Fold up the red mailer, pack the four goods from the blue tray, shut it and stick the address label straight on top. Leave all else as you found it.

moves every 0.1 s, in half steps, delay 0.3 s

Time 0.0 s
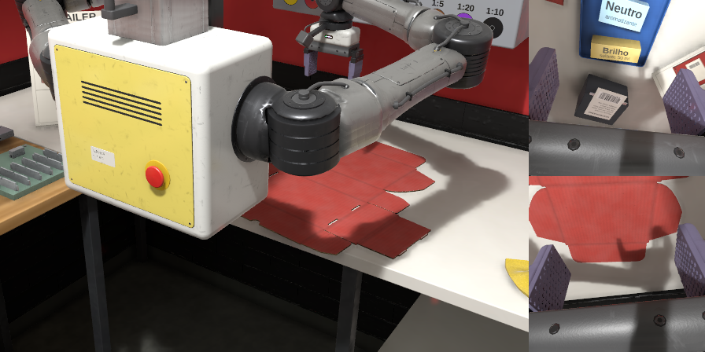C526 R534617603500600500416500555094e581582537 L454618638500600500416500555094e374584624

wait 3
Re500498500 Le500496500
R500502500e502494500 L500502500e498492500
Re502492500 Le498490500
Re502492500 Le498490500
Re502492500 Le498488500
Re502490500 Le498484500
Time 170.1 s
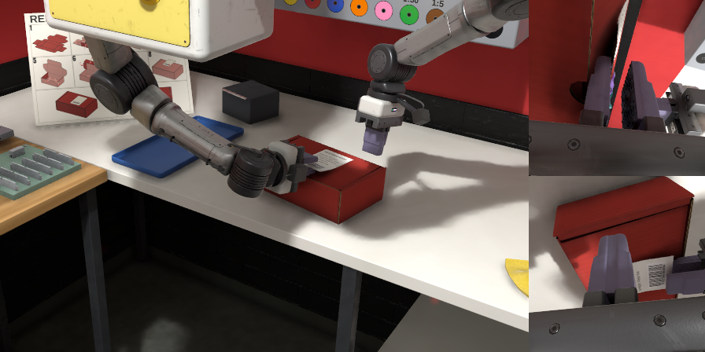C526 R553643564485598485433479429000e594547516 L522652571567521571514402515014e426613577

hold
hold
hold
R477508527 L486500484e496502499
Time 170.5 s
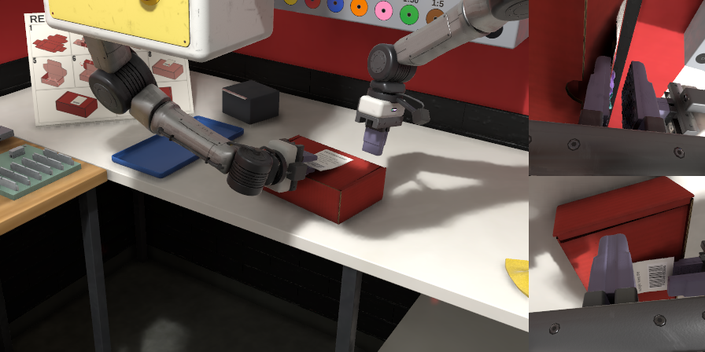C526 R553643564485598485433479429000e594547516 L522651571567521571515402515014e425613577

R457516556 L471500469e487504495
R443520569 L462502465
R445518567 L467508468497500503500
R450518564e449526558 L480526476491500508500
R455522559e450524552 L489546488486500513500
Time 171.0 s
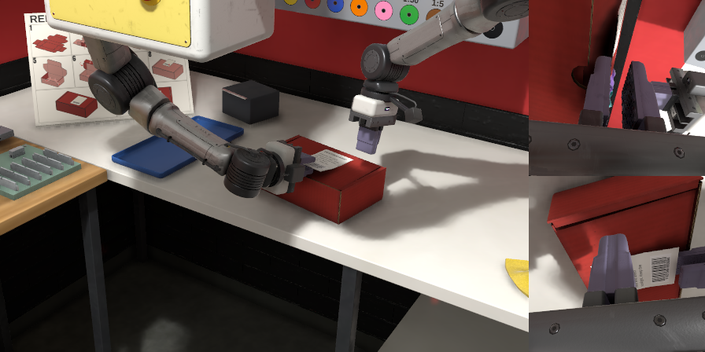C526 R549644569485598485433479429000e590549522 L520651567567521571514402515014e424613577

R469532537e460526535 L495554495485500515500
R486540511 L495556497487500515500
R496534501 L507518503
R498522500 L505504505498500502500
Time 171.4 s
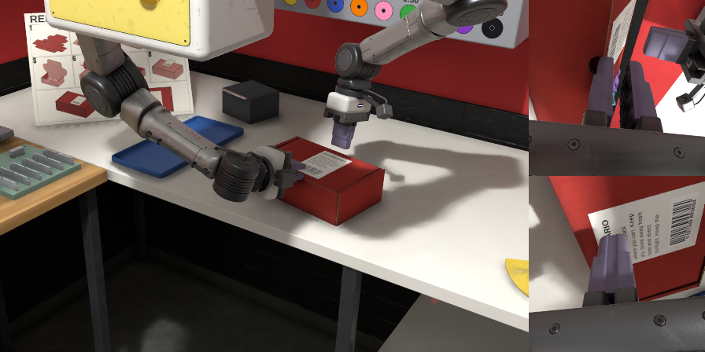C526 R538649583485598485433479429000e579555534 L516653564566526570517403520010e422614574

R484514483 L500500502
R470508465
R459508453
R455508450e503500495
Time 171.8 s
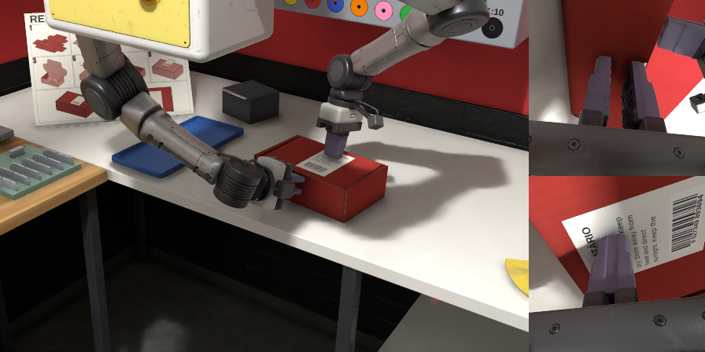C526 R536655585485598485433479429000e575560537 L515661563564534569523406525014e422615573

R454510448e502500498
R455510450
R455508450498498502500
R457508452
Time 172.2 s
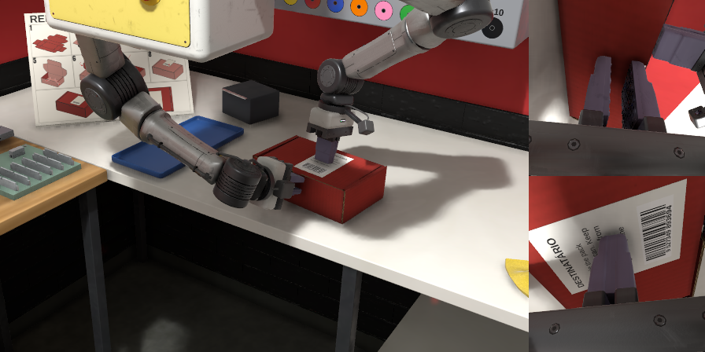C526 R529655578486598485433480429000e576559536 L515661563564534569523406525014e422615573

R473508469
hold
R494506491
hold
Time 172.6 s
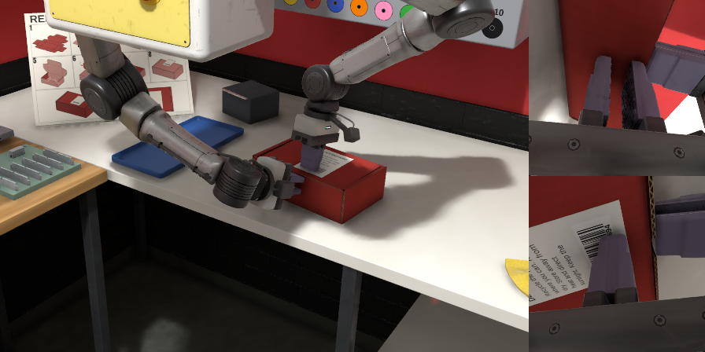C526 R521656569486598486433480428000e577560535 L515661563564534569523406525014e422615573

R496500493498500502540 L500496498498500500540
R501466496498500502540 L480470484495500505540
R512428497500502500540e527448494 L455442471492500510540
R534416487500502500540e542434479 L437426485486500513540e444488533
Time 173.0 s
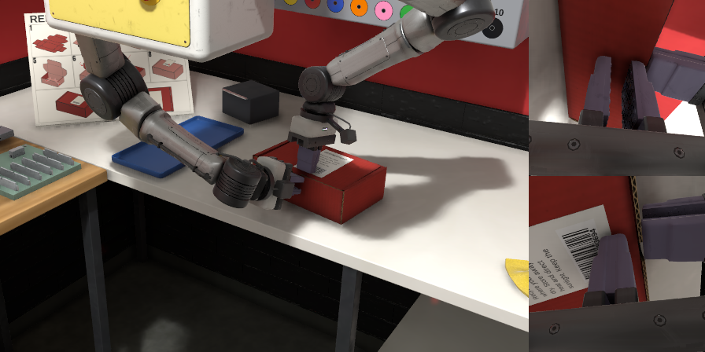C526 R520656568486598486433480428000e577560535 L515661563564534569523406525014e422615573

R553430468500500500540e552440458 L432424508483500516540e441480547
R566442453500500500540e558448438 L431422521481500518532
R570448446498500500540e557448431 L431422523481500518500
R574450443498500500534 L432422525481500518500
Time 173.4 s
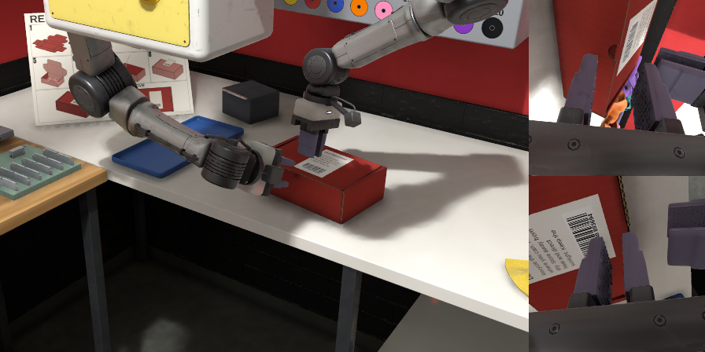C526 R523644566486598485433479429018e582551533 L507650560562542566529409531038e414614576

R572450446e552466407 L436428524481500516500
R572448446e547474396 L458454515488500511500
R569454448e538472402 L483484506
R544470466e522480438
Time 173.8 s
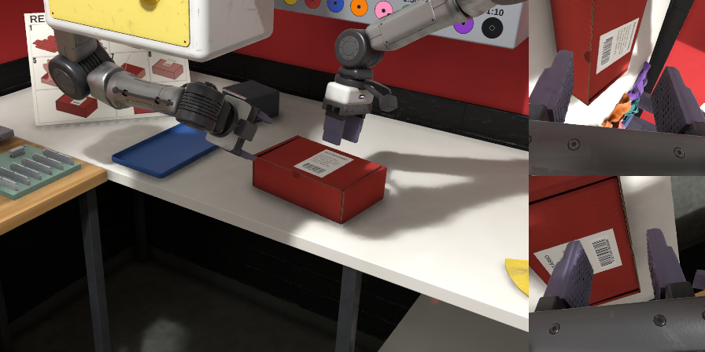C526 R537633556485598485433479429054e594540518 L493634564555559559540419543070e402608586

R514490489
hold
R498502502
hold
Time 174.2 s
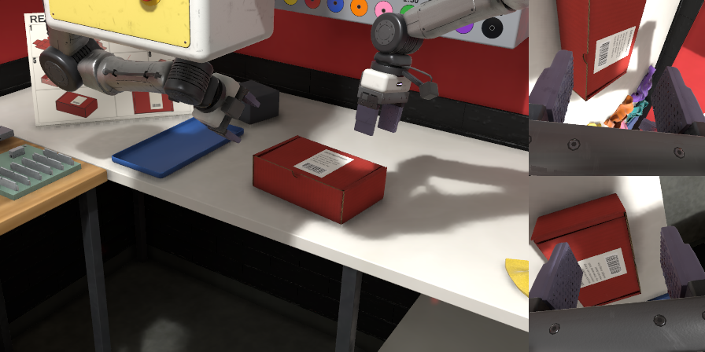C526 R551623545485598485433479429070e602535499 L487628566553564556544424547070e398606590

hold
hold
hold
hold
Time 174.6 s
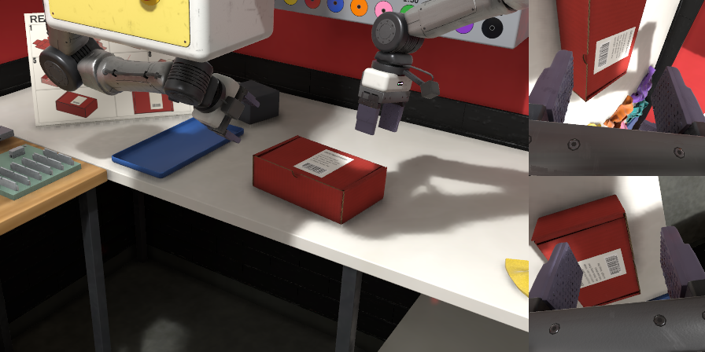C526 R550623546486598485433479429070e602535499 L487628566552564556544423547070e398606590

hold
hold
hold
hold
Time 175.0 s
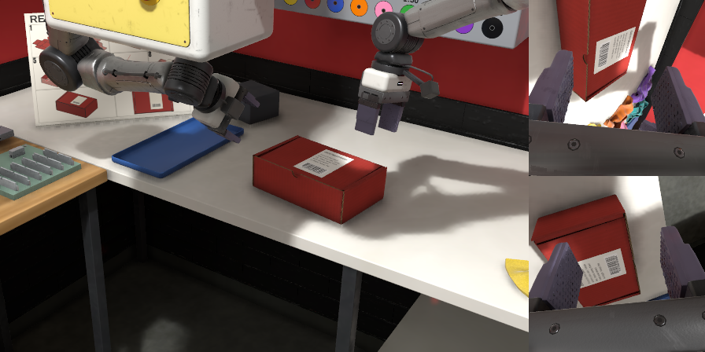C526 R550623546485598485433479429070e602535499 L487628566552564556544423547070e398606589

hold
hold
hold
hold
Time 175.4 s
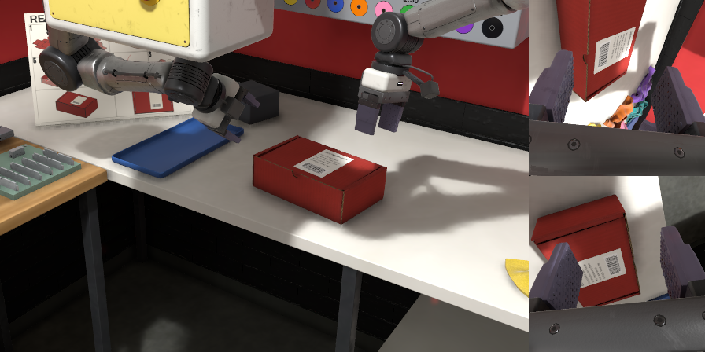C526 R550623546485598485433479429070e602535500 L487628566552564556544423547070e398606589

done
